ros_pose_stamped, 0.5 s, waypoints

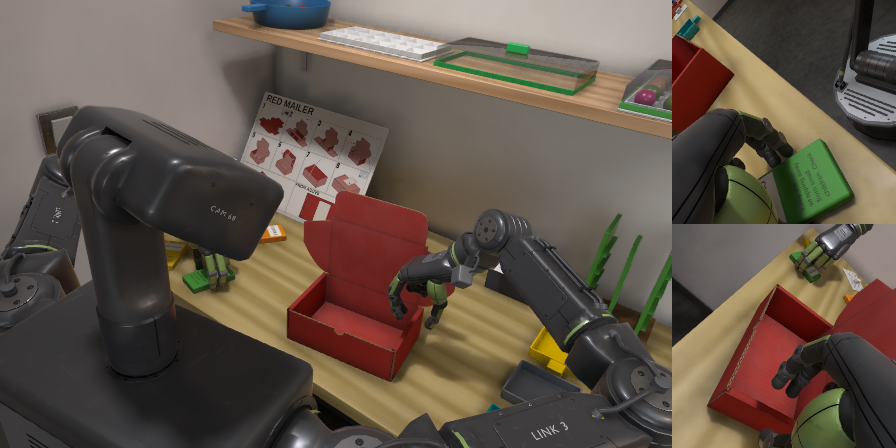R 480 -123 130, 0 0 -100, 7 100 0, 36, tips 15 21 125, 24 72 125, 6 73 125, -10 40 66, -22 39 60. L 501 351 19, 1 0 -100, 40 92 0, 61, tips 15 -6 124, 23 -83 126, 6 -80 126, -10 -40 66, -21 -39 59. Base. Camera -229 -314 715, 78 39 -50, 47 -88 6
right_pose: {position: {x: 0.4804, y: -0.1232, z: 0.1296}, orientation: {x: 0.035, y: 0.999, z: 0.001, w: 0.002}}
right_gripper: {position: 0.0365}
right_thumb: {thumb_x: 0.0150, thumb_y: 0.0211, thumb_z: 0.1247}
right_index: {index_x: 0.0240, index_y: 0.0722, index_z: 0.1250}
right_middle: {middle_x: 0.0058, middle_y: 0.0729, middle_z: 0.1248}
right_ring: {ring_x: -0.0100, ring_y: 0.0399, ring_z: 0.0663}
right_little: {little_x: -0.0216, little_y: 0.0388, little_z: 0.0599}
left_pose: {position: {x: 0.5011, y: 0.3512, z: 0.0192}, orientation: {x: 0.202, y: 0.979, z: 0.002, w: 0.003}}
left_gripper: {position: 0.0607}
left_thumb: {thumb_x: 0.0154, thumb_y: -0.0055, thumb_z: 0.1244}
left_index: {index_x: 0.0235, index_y: -0.0826, index_z: 0.1259}
left_middle: {middle_x: 0.0065, middle_y: -0.0798, middle_z: 0.1255}
left_ring: {ring_x: -0.0100, ring_y: -0.0401, ring_z: 0.0662}
left_little: {little_x: -0.0208, little_y: -0.0393, little_z: 0.0594}
base: {forward: 0.0000, left: 0.0000, turn_left: 0.000}

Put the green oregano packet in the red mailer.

right_pose: {position: {x: 0.4800, y: -0.1235, z: 0.1297}, orientation: {x: 0.035, y: 0.999, z: 0.001, w: 0.001}}
right_gripper: {position: 0.0367}
right_thumb: {thumb_x: 0.0149, thumb_y: 0.0214, thumb_z: 0.1246}
right_middle: {middle_x: 0.0055, middle_y: 0.0729, middle_z: 0.1246}
right_ring: {ring_x: -0.0101, ring_y: 0.0400, ring_z: 0.0664}
right_little: {little_x: -0.0212, little_y: 0.0388, little_z: 0.0603}
left_pose: {position: {x: 0.5007, y: 0.3511, z: 0.0164}, orientation: {x: 0.202, y: 0.979, z: 0.002, w: 0.003}}
left_gripper: {position: 0.0401}
left_thumb: {thumb_x: 0.0157, thumb_y: -0.0183, thumb_z: 0.1240}
left_index: {index_x: 0.0233, index_y: -0.0756, index_z: 0.1251}
left_middle: {middle_x: 0.0066, middle_y: -0.0723, middle_z: 0.1240}
left_ring: {ring_x: -0.0100, ring_y: -0.0401, ring_z: 0.0637}
left_little: {little_x: -0.0208, little_y: -0.0393, little_z: 0.0574}
base: {forward: -0.0001, left: -0.0001, turn_left: 0.000}
